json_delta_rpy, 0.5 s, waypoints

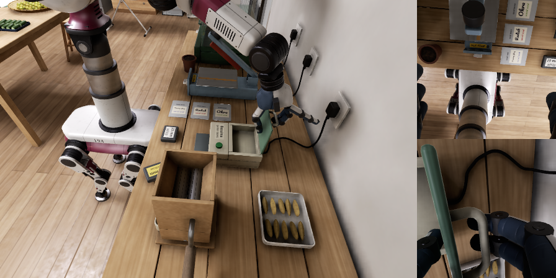R 750 -380 943, 34 0 -94, 94 0 34, 29, tips 0 -55 146, 23 -8 133, 0 -8 133, -23 102 129. L 458 -39 1192, 0 0 -100, 0 -100 0, 126, tips 0 76 145, 23 -74 147, 0 -74 147, -23 -74 147. Camera 554 -898 1391, -2 70 -72, 100 7 4

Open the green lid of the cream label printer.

{"right": {"position": {"x": 0.9, "y": 0.1, "z": 0.3}, "rotation": {"roll": 0.0, "pitch": -0.2, "yaw": 0.0}, "grip": 0.75, "thumb": {"thumb_x": 0.0, "thumb_y": -0.8, "thumb_z": -1.6}, "index": {"index_x": 0.0, "index_y": 61.9, "index_z": 14.4}, "middle": {"middle_x": 0.0, "middle_y": 63.0, "middle_z": 13.4}, "ring": {"ring_x": 0.0, "ring_y": -46.0, "ring_z": 18.0}}, "left": {"position": {"x": 0.3, "y": 0.0, "z": -0.1}}}
